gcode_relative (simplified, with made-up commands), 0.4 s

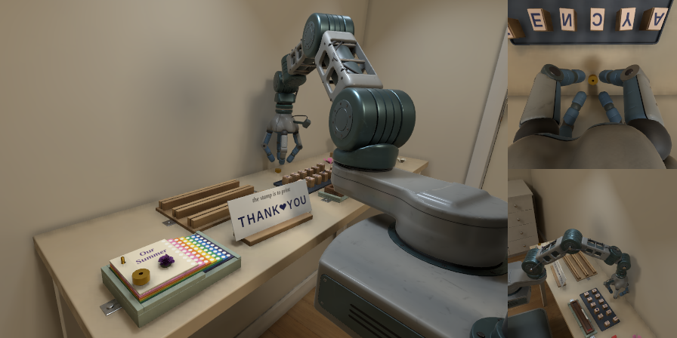R 650 -235 858, 0 0 -100, 61 79 0, 41, tips 0 -30 157, 29 0 157, 0 30 157, -29 0 157. Base. Camera -45 471 1106, 74 -61 -29, -63 -77 4

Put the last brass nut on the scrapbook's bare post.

G91 G1 X5.7 Y3.2 Z-23.9 A-0.2 B-0.3 C0.3 S20.2
M100 (thumb) 0.0 3.5 -0.9
M100 (index) -4.9 0.0 -1.7
M100 (middle) 0.0 -4.5 -1.8
M100 (ring) 4.9 0.0 -1.8
